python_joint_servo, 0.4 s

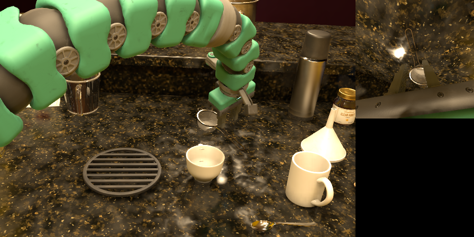R joints 20 21 14 11 3 18 -85, 675 -429 988, 39 -4 -92, -55 79 -27, 33. Torso joints 393. Camera -189 -297 1461, 88 0 -48, 2 -100 4
arm.servo_j([0.349, 0.364, 0.237, 0.186, 0.061, 0.317, -1.490])
arm.gripper.move(0.033)
torso.move(0.393)

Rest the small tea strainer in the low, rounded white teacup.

arm.servo_j([0.346, 0.369, 0.237, 0.183, 0.070, 0.316, -1.498])
